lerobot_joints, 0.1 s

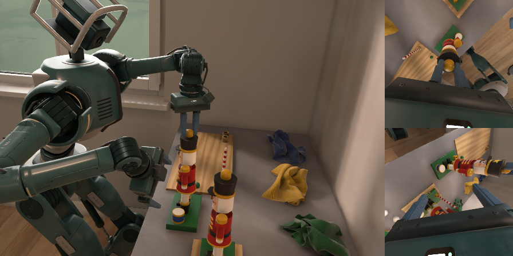R joints 132 100 -126 126 -63 66 -145, 356 -284 979, 26 63 -73, 10 73 67, 110. L joints 103 0 -81 81 102 -100 -157, 403 -85 1045, 1 -1 -100, -88 -48 0, 25. Torso joints 343. Base. Camera 500 -1062 1501, -8 91 -41, 99 11 5
{"right_j1.pos": 132.0, "right_j2.pos": 99.8, "right_j3.pos": -125.6, "right_j4.pos": 125.8, "right_j5.pos": -63.2, "right_j6.pos": 65.6, "right_j7.pos": -144.6, "right_grip.pos": 100, "left_j1.pos": 103.2, "left_j2.pos": -0.4, "left_j3.pos": -80.7, "left_j4.pos": 81.3, "left_j5.pos": 101.5, "left_j6.pos": -100.3, "left_j7.pos": -157.5, "left_grip.pos": 23, "t1.pos": 343.3, "forward.pos": 0.0, "left.pos": 0.0, "turn_left.pos": 0.0}

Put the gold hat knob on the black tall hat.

{"right_j1.pos": 132.1, "right_j2.pos": 99.8, "right_j3.pos": -125.6, "right_j4.pos": 125.8, "right_j5.pos": -63.2, "right_j6.pos": 65.6, "right_j7.pos": -144.6, "right_grip.pos": 100, "left_j1.pos": 103.1, "left_j2.pos": -0.4, "left_j3.pos": -80.8, "left_j4.pos": 81.4, "left_j5.pos": 101.5, "left_j6.pos": -100.2, "left_j7.pos": -157.4, "left_grip.pos": 37, "t1.pos": 343.2, "forward.pos": -0.1, "left.pos": 0.1, "turn_left.pos": 0.0}
